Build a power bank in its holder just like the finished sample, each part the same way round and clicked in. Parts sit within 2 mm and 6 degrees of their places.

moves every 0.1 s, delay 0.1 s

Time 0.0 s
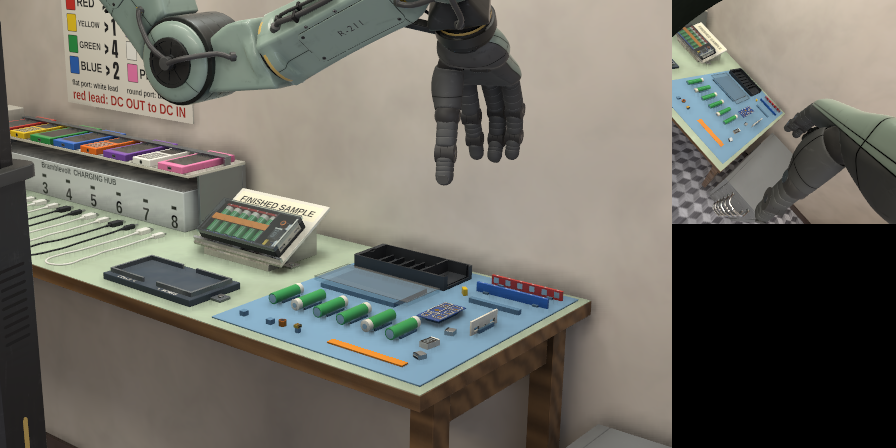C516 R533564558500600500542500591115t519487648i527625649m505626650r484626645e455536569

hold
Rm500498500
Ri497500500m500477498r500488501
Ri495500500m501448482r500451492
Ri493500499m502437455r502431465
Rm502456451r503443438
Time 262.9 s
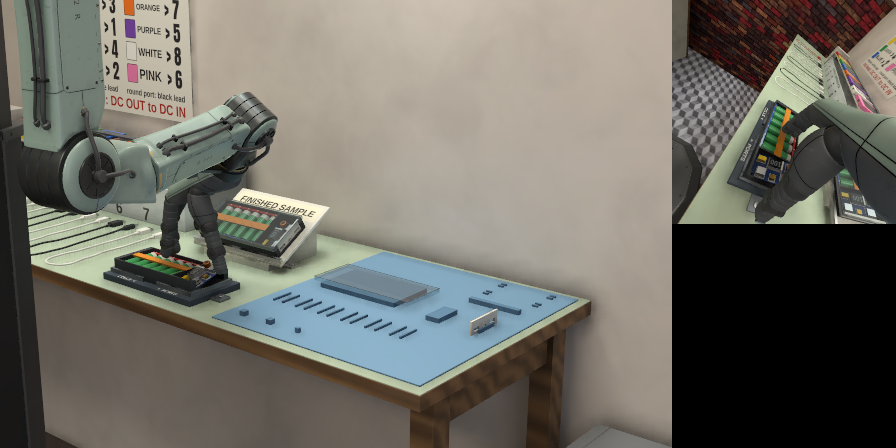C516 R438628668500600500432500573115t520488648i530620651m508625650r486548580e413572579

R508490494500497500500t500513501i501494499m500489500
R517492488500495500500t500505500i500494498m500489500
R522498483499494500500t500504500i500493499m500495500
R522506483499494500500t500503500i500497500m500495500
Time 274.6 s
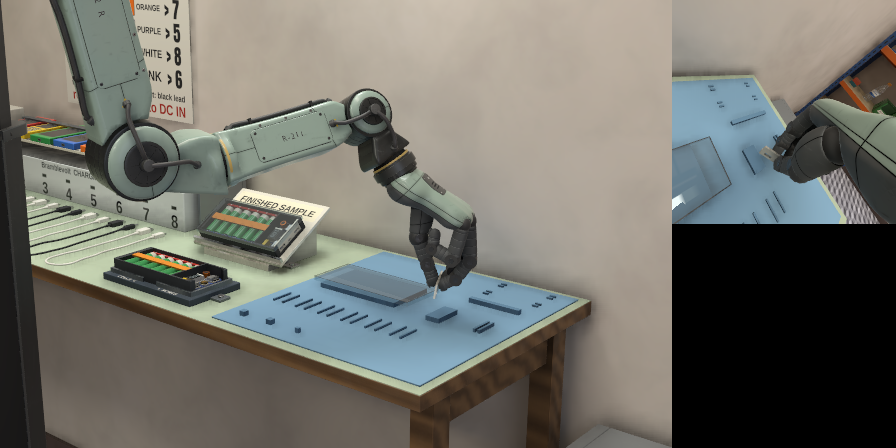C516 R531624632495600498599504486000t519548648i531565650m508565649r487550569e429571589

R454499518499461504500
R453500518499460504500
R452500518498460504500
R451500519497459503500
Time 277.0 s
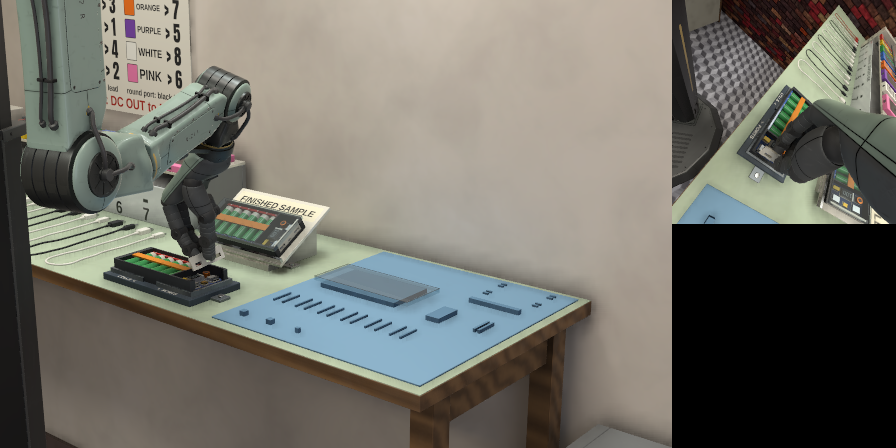C516 R443626664527596489428528563000t519548648i531565650m508565649r486551567e414572579

R499504499502500498500
R499502499502500498500
R499501500502502499500
R499501502500503500500
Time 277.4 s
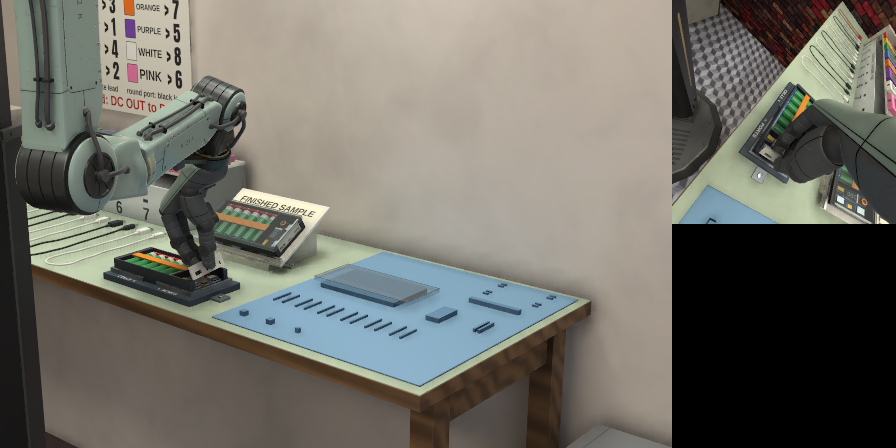C516 R443628664530595491428528564000t519548648i531565650m508565649r486551567e413572576

R499501502499502501500
R498501500499502502500
R499501499498502502500
R500501498497501503500
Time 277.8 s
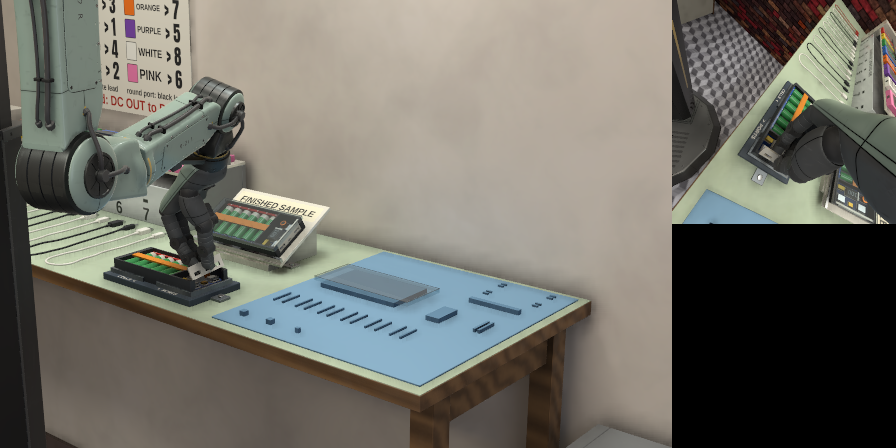C516 R442629664528595490431528567000t519548648i530564650m508565649r486551567e413572577

R501502499496500504500
R502503501494499505500
R502502501494498505500
R500501501497496503500
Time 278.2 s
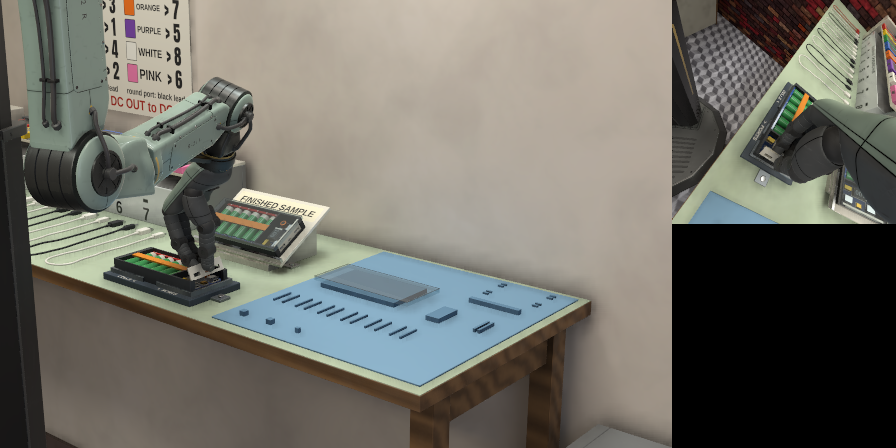C516 R442630664523596484429528565000t519548648i530564650m508565649r486551567e415572581

R500501500499495502500
R500500500501495503500
R501500500504497506500
R502500499506501508500
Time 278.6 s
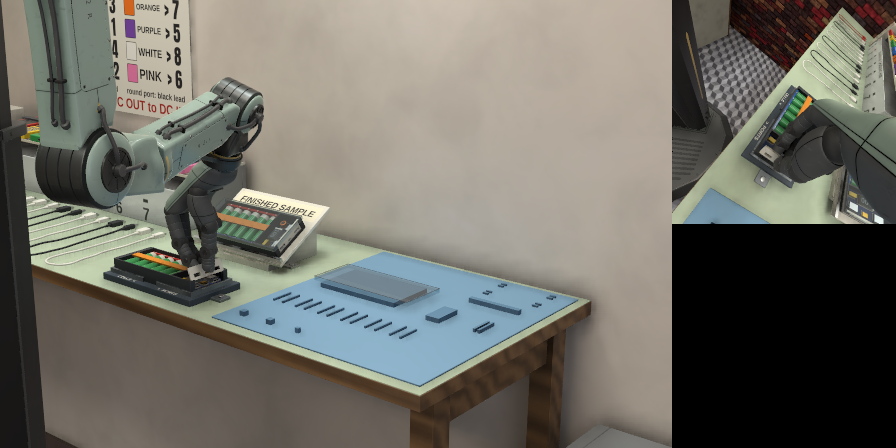C516 R442630664519597483424526559000t519548648i531565650m508565649r486551567e417572584

R504501498507502509500
R505501497508502510500
R505502497508501510500
R504503497508501509500
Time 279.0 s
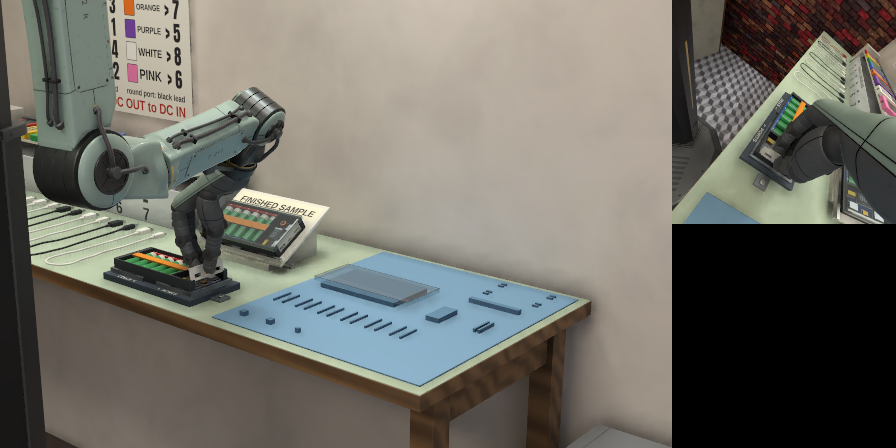C516 R443630664506600493422509563000t519548648i531565650m508565649r486551567e417572583

R503502499506501506500
hold
hold
R501502500501500501500
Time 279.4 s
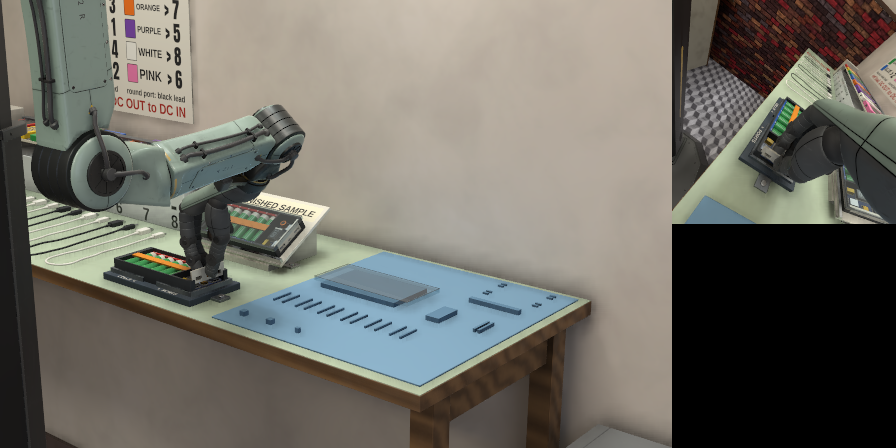C516 R444631663496600502423496564000t519548648i531565650m508565649r486551567e416572583

R501505499502500502500
R501506499501500502500
R500505499
R500502500
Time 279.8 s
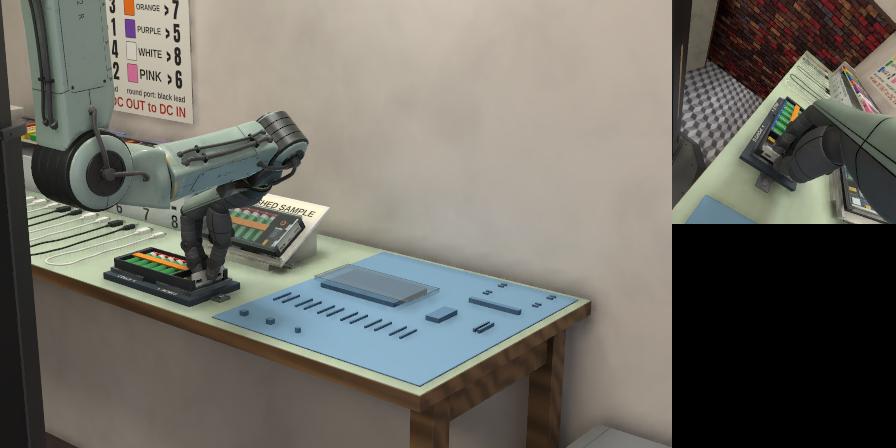C516 R444633663494600503423493563000t519548648i531565650m508565649r486551567e417572583

hold
hold
Rt501509497i499495498m500496498
Rt500501500i500499500m500499500
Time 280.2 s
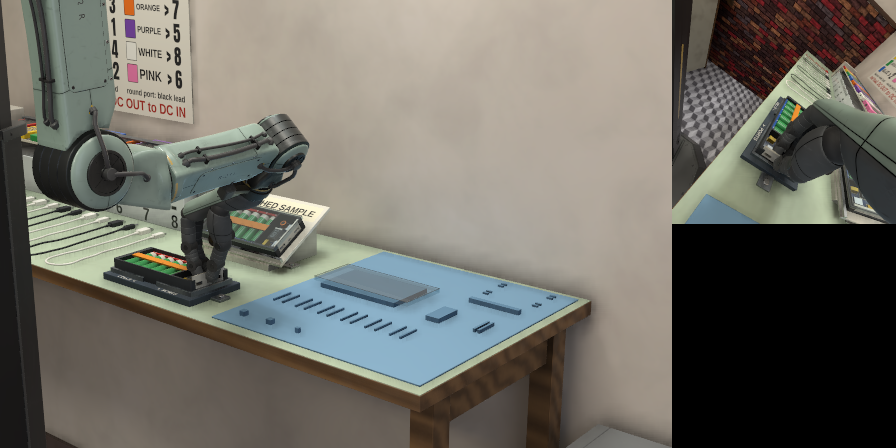C516 R444633663494600503423493563000t519548648i531565650m508565649r486551567e417572583

Rt500499500i500501500m500501500
hold
Rt500500499i500501500m500501500
Rt500499500i500501500m500501500
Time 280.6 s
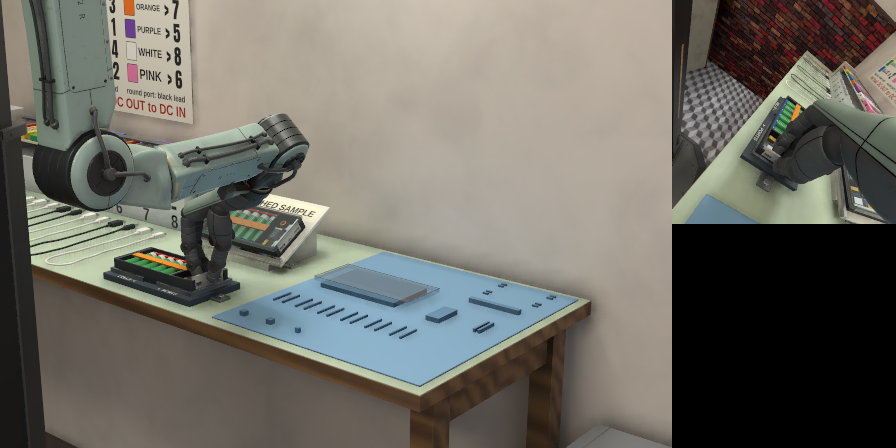C516 R444633663494600503423494563001t519546649i531566650m508566649r486551567e417572583

Rt500495500i500506500m500505500r500500501
Rt500494500m500506500r500498506
Rt500496500i500504500m500504500
Rr500499507
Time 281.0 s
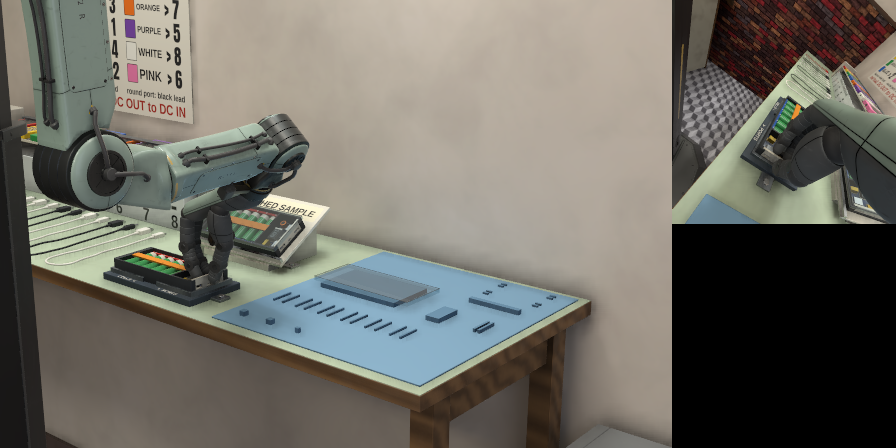C516 R444633663494600503423494563010t519542649i531571650m508571649r487550569e417572583

R500498500r500499507
R500495500
R501493499499500498500
R502492499497501495500r500500501
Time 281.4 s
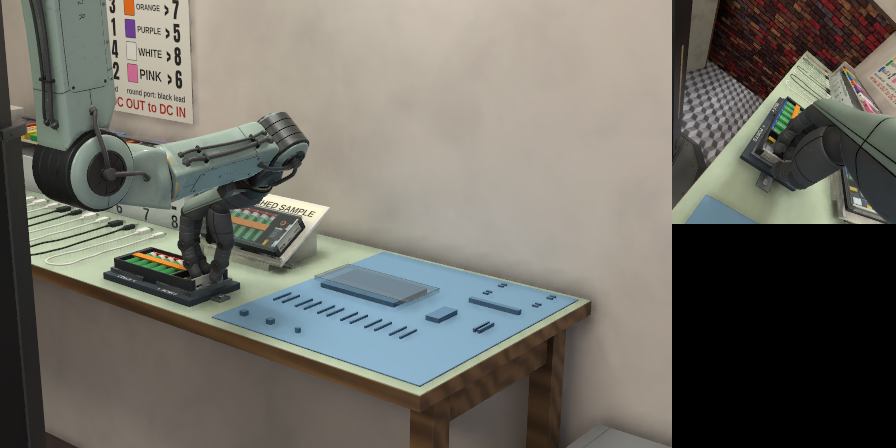C516 R444632663494600503423494563013t519540649i531572650m508572649r487548578e417572583

R504493497497502495500r500500501
R508495494
R508499494
R505503497
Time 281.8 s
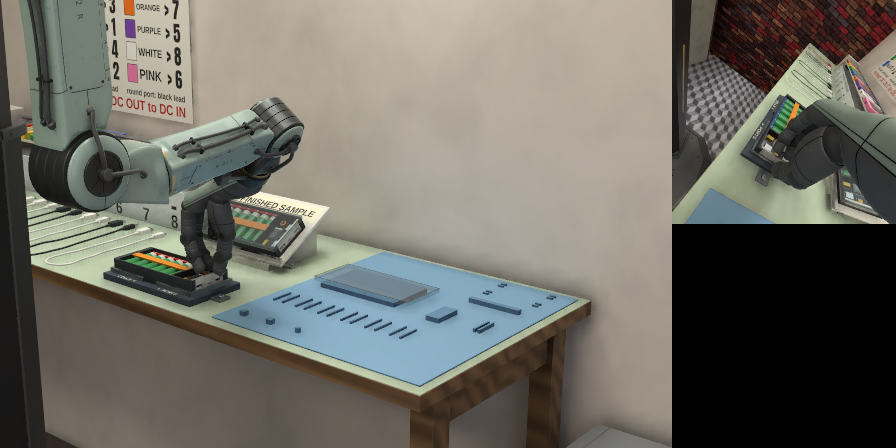C516 R447629661500600500424500565013t519540649i531572650m508572649r487548580e416572582

R501506499
R500507500
R500509500
R501511499
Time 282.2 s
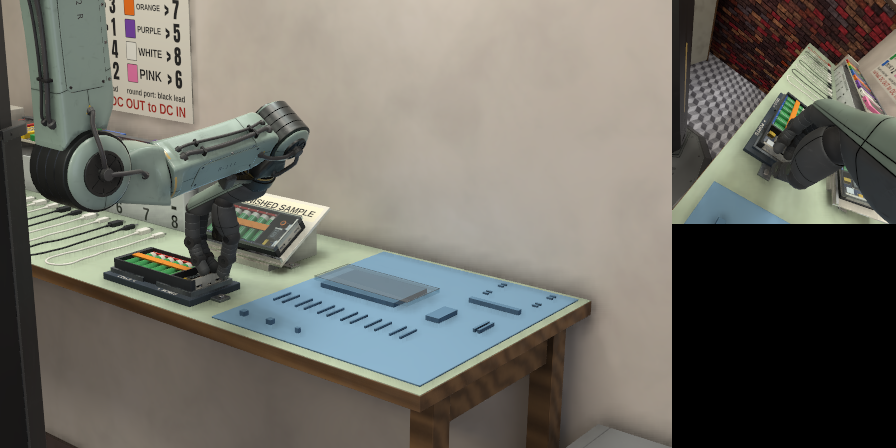C516 R448630661499600500424499565012t519540649i531571650m508572649r487548580e416572582

R501512499
Ri501503501
Rm500501501
Ri501505502
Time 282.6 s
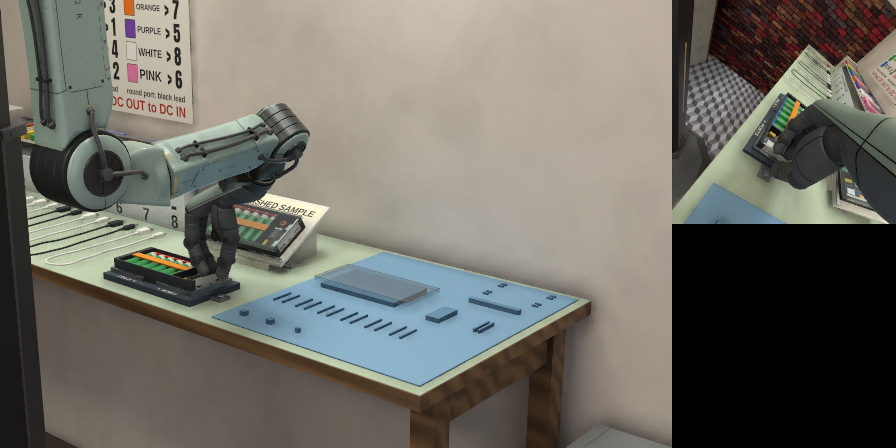C516 R447631661498600501424498565011t519540649i530570649m508571649r487548580e416572583

hold
R501508498t500496500i500510502m500506501
R501503498t500492500i500515502m500511501
R504495499499502499500t500490500i500520502m500515501
R508486501499506499500t500489500i500523502m500518501
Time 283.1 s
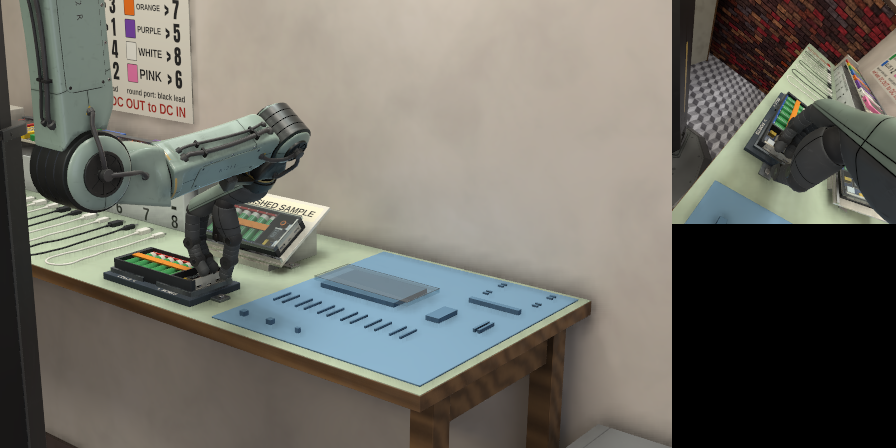C516 R448630660499600500424499565024t519535649i530578650m508578650r487548580e416572582

R518482502499513499500t500489500i500511500
R532486502500522499500t500489500i500505499m500507499
R542493503500528500500t500489500i500503499m500506499
R546497503500531500500t500489500i500506500m500508500
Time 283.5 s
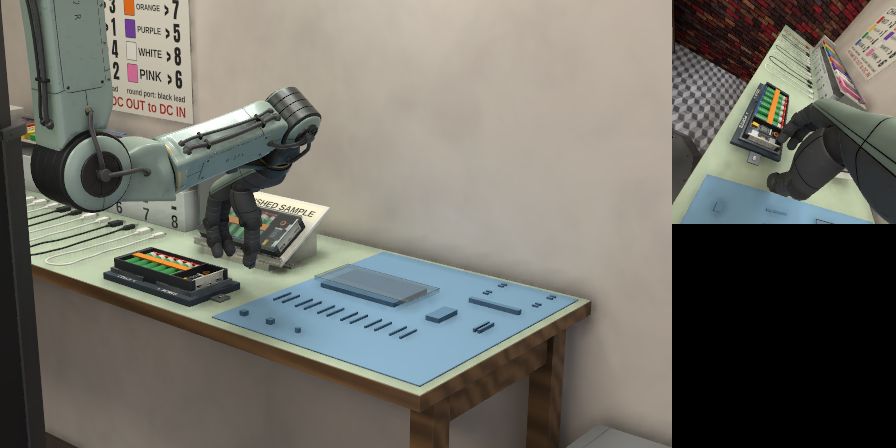C516 R459624661500600500443500582054t519521649i530595650m508594650r487548580e416572582

R546498503500531499500t500489500i500509500m500509500
R545499503500531499500t500489500i500510500m500510500
R544500503500531499500t501489500i500510500m500510500
R544500503500530498500t501489500i500510500m500510500
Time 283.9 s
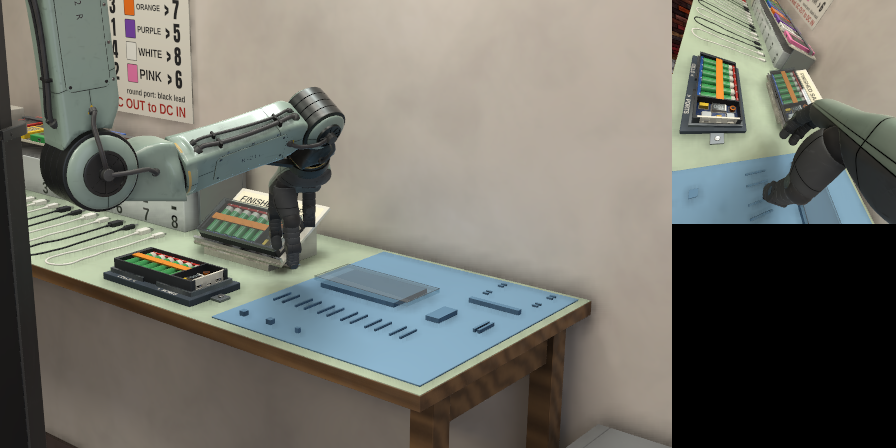C516 R479624663499600500487500599080t519507649i530606650m508606650r487548580e418572584

R545501503500530498500
R546501503500531499500
R545502503500531499500
R543502503500530499500
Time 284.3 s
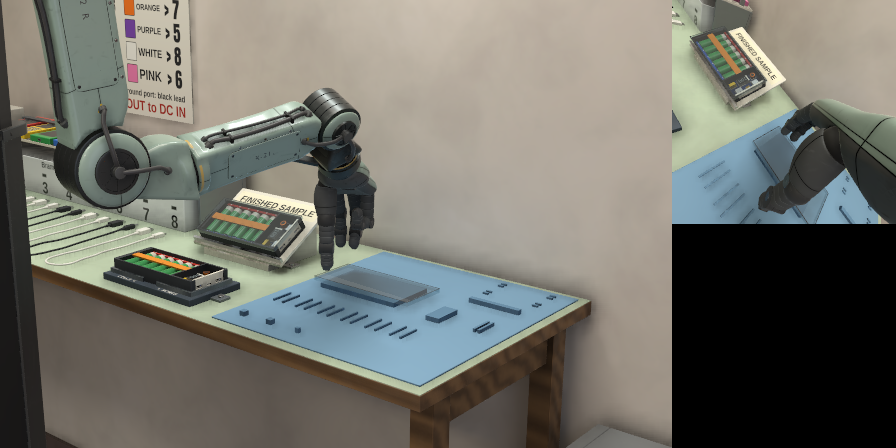C516 R498624664498600500533500594097t520498649i530614650m508614650r487548580e422572586

R538504503500526498500
R531507503499521498500
R520510502499514498500
R508511501500507499500
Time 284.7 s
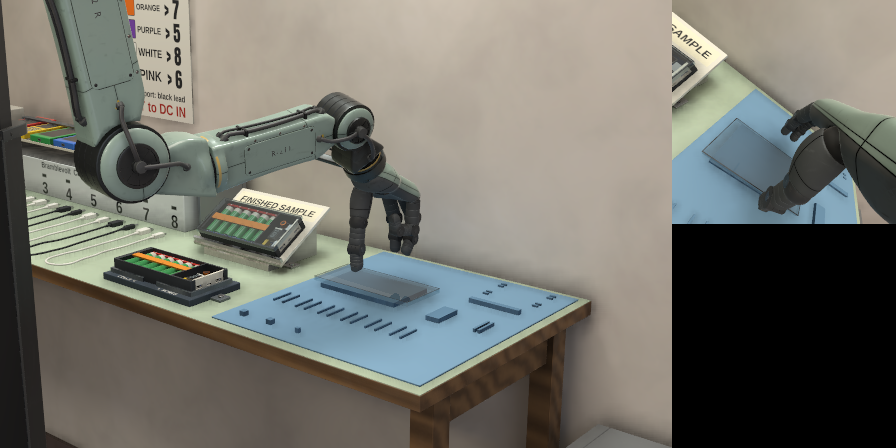C516 R514626665499600500564501577097t520498649i530614650m508614650r487548580e427571590

R501509500
hold
hold
hold
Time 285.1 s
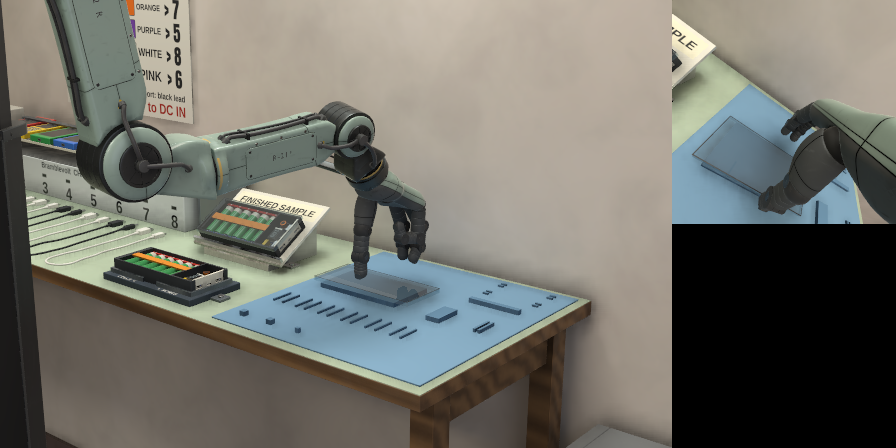C516 R515629665499600500567500574097t520498649i530614650m508614650r487548580e428571590

R500501500
R497505502500499500500
R493513505
R492516506500499499500
R494515504
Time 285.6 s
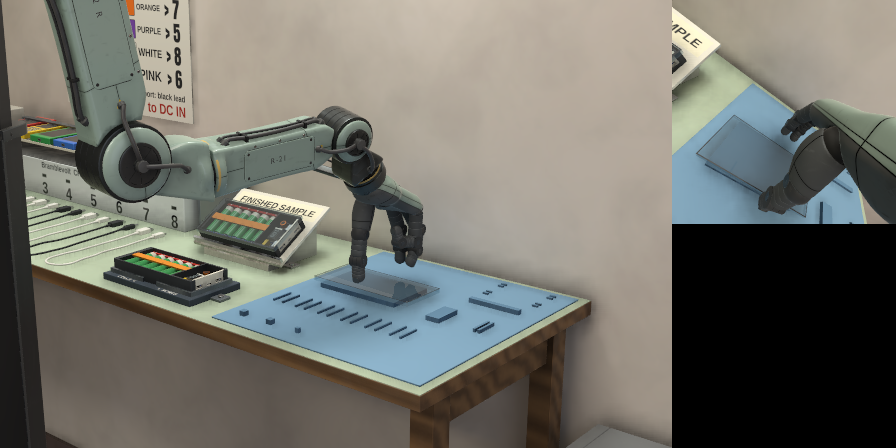C516 R514632666500600500566500575097t520498649i530614650m508614650r487548580e428571590

R497512502
R499509501
R500505500
R500502500
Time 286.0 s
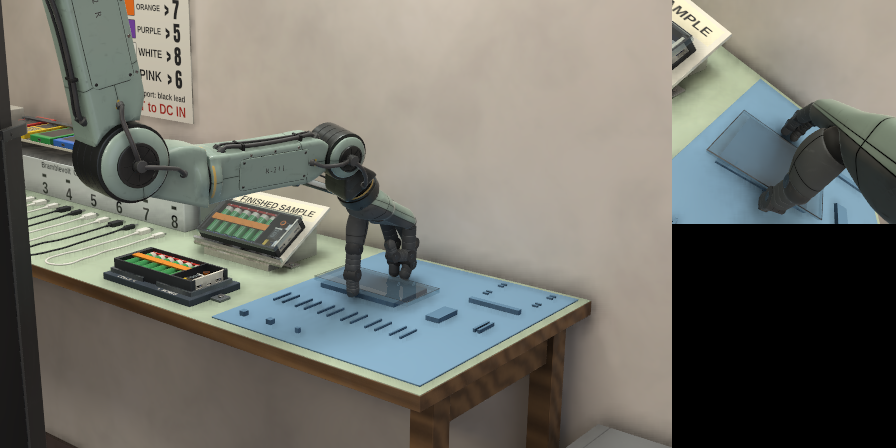C516 R512638667500600500566500575097t520498649i530614650m508614650r487548580e427571590

hold
hold
Rt500503500i500497500m500496500
Rt500505500i500496500m500495500
Ri500496500m500495500
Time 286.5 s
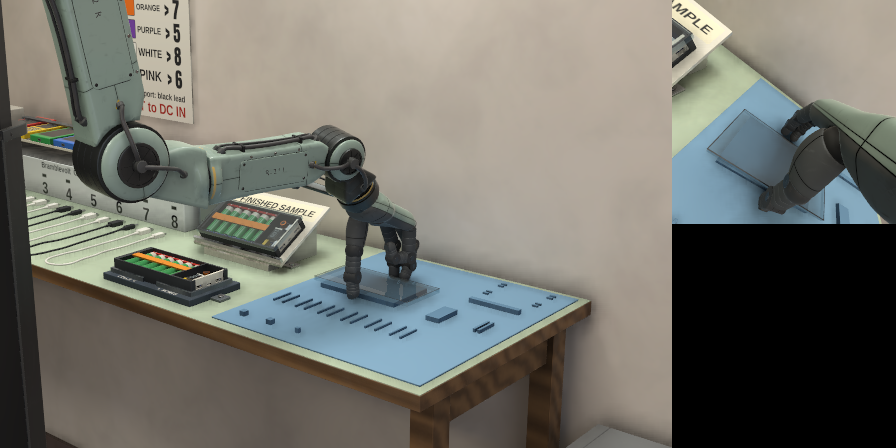C516 R512638667500600500566500575095t520498649i530613650m508613650r487548580e427571590

Rt499504500i500496500m500495500
Rt499505500i500496500m500495500
Rt500499500i500496500m500495500
Rt500499500i500496500m501500500
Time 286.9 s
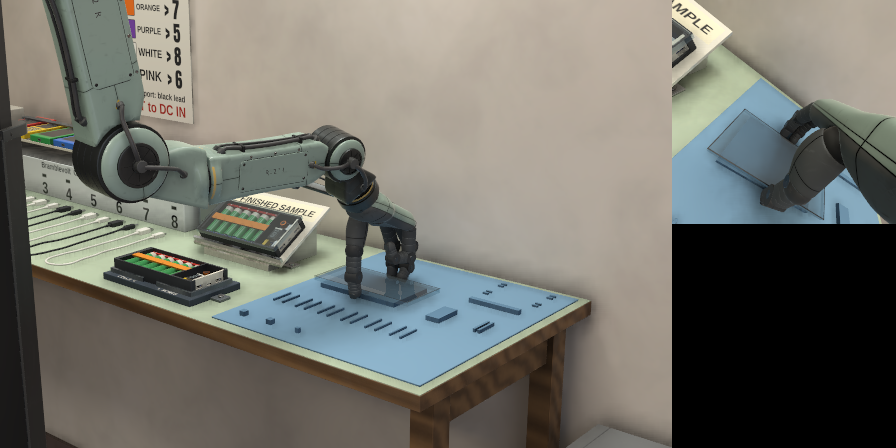C516 R512638667500600500566500575085t520503649i530608650m508606650r487548580e427571590

Ri500496500
Ri500496500m500501500
Rt500506500i500499500m499497500r500500499
Rt500512501i500496500m499494500r500500497
Rt501517500i500493500m500492499r500500496
R500496500r500500496
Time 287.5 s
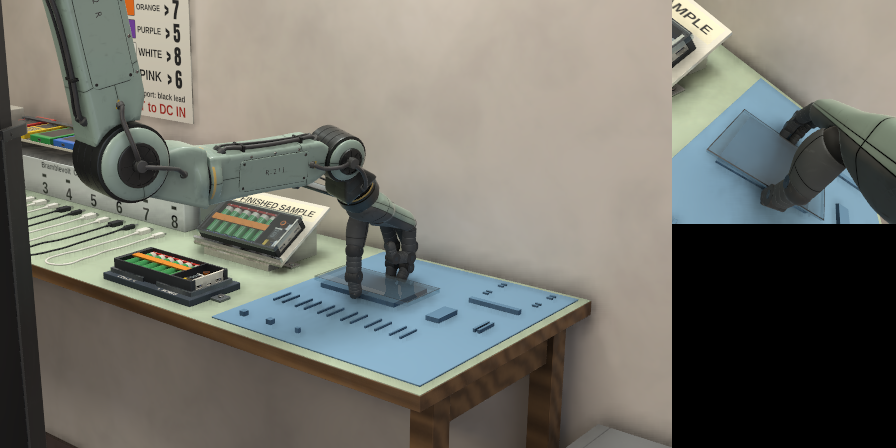C516 R512638668500600500566500575082t519503649i530605650m508605650r487548578e427571590

R500489500t501516500i500491500m500491499r500500497
R497480498i499491500r500500497
R492471495r500501497
R479469491r500501497
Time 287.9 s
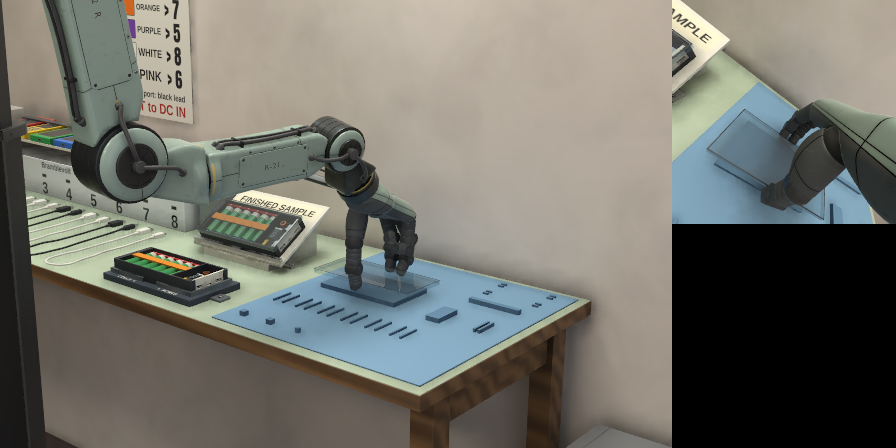C516 R511633667500600500566500575080t520505649i531604650m508605650r487548574e426571590

R461475486r500501497
R448483485
R442491488500499501500r500501497
R440497494
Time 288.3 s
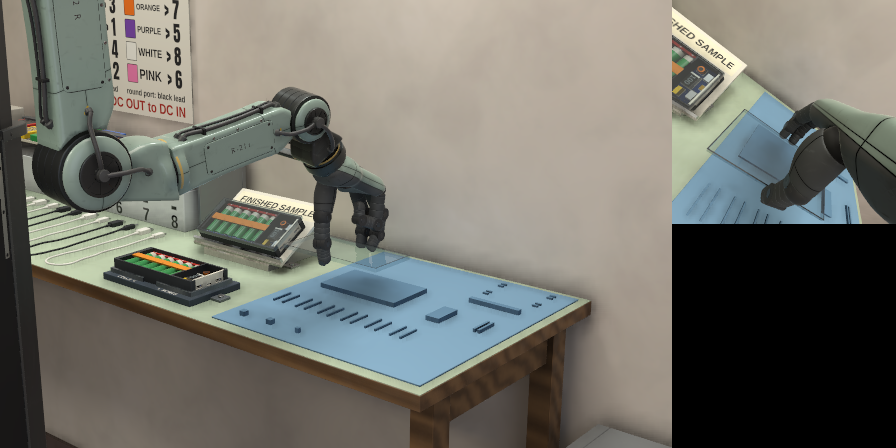C516 R496622662501600500566499575080t520505649i530604650m508604650r487550570e414572580

R441500500
R445501505r500501499
R450501509
R454501511
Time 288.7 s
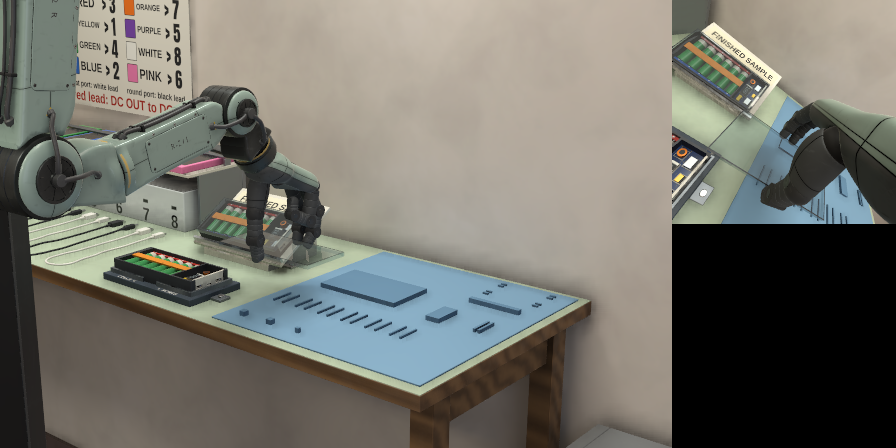C516 R471621661501600500565499576080t520505649i530604650m508604650r487551568e404570566

R456501513500499501500
R457501515
R458501516
R458503519
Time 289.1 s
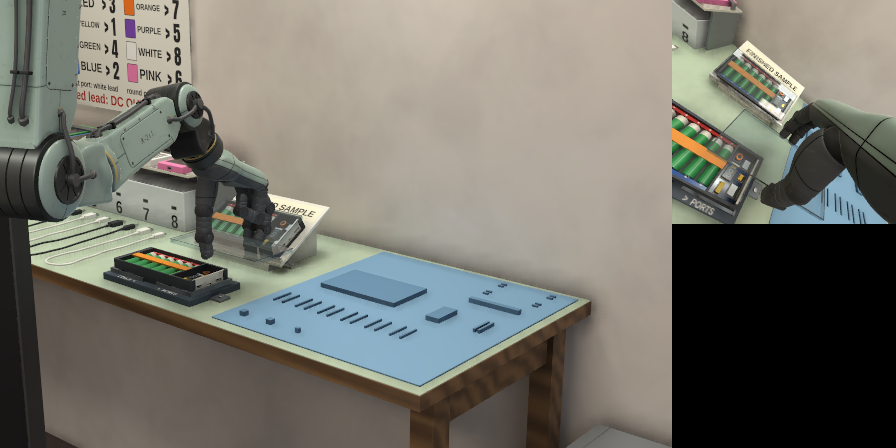C516 R451621667501600500565499576080t520505649i530604650m508604650r487551567e408569559

R457504521
R461504520
R466505519
R478509513
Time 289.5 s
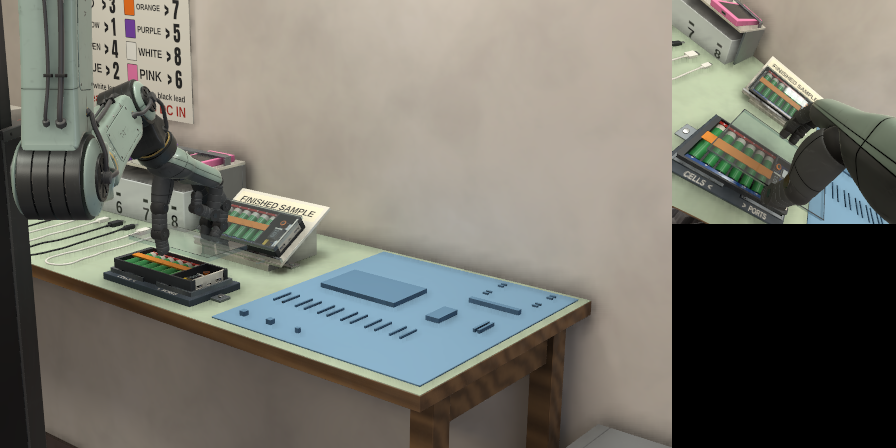C516 R433623675501600500565499576080t520505649i530604650m508604650r487551567e415571563

R491512506
R498510501
hold
hold
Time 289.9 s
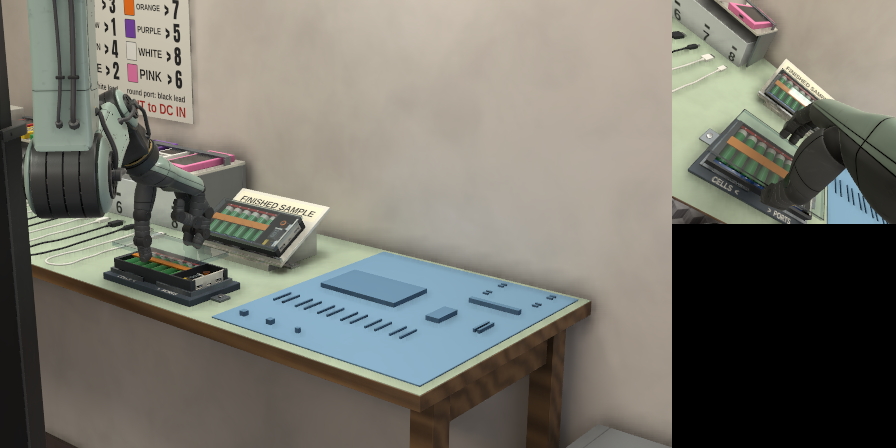C516 R427627679500600500565500576080t520505649i530604650m508604650r487551567e416571567

hold
R501507500497499501500t499515500
R502514501495499502500
R501512501496500502500
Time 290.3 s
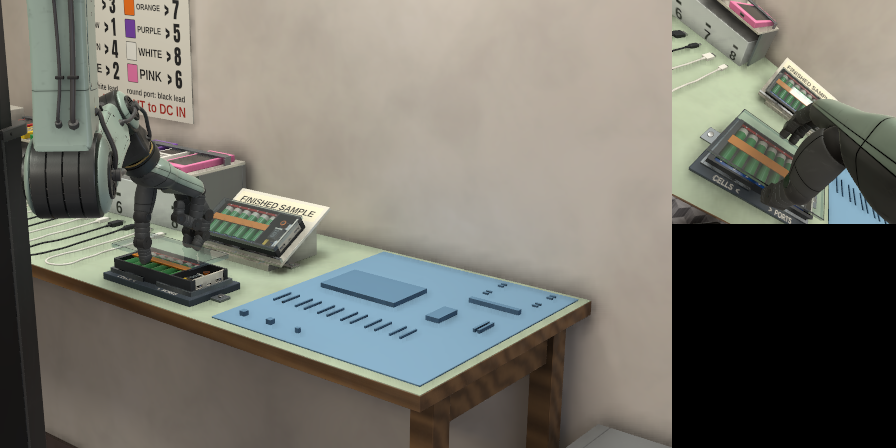C516 R427628679500600498564502577080t520505649i530604650m508604650r487551567e416571568

R500507500
R500502498
R500501496
R500501496502500499500
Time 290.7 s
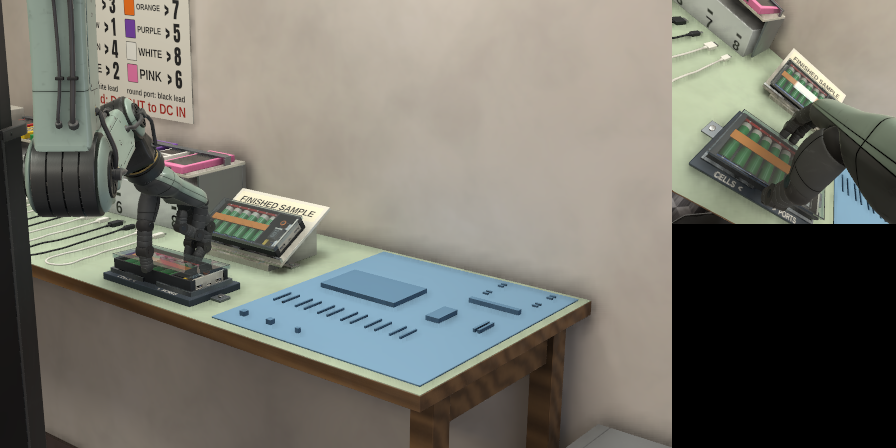C516 R428632679498600495564505576081t519504649i530604650m508604650r487551567e416571570

R500501497503500499500
R500501498503500499500
R500502499503500499500
R500501500
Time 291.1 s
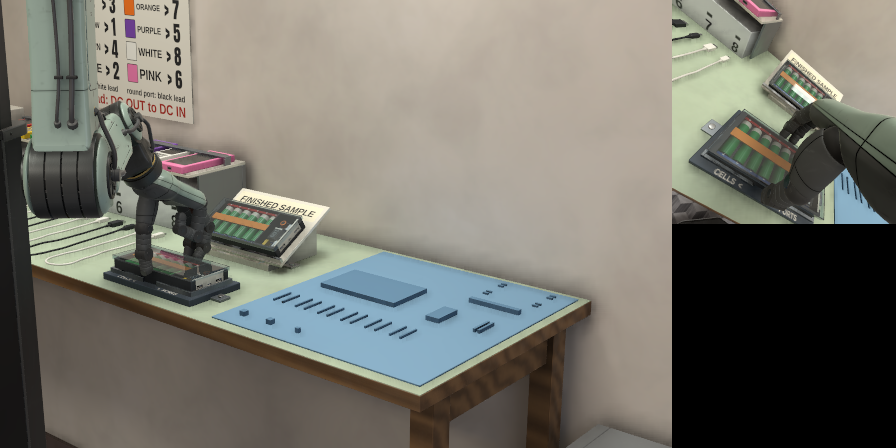C516 R428632678499600498564502576081t519504649i530604650m508604650r487551567e416571567

hold
R500500501
hold
hold
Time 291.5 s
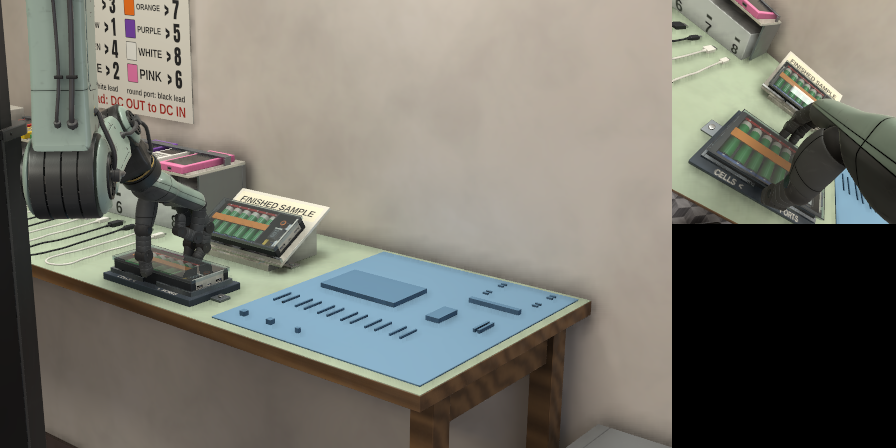C516 R428633678500600500564500577081t519504649i530604650m508604650r487551567e416571566

hold
R500502500t501525499i499488500m500488499r500500501
R500504500t502533497i499484499m500484497
R500506500t502534497i499484499
R500509500t502535497i499483499m500483498
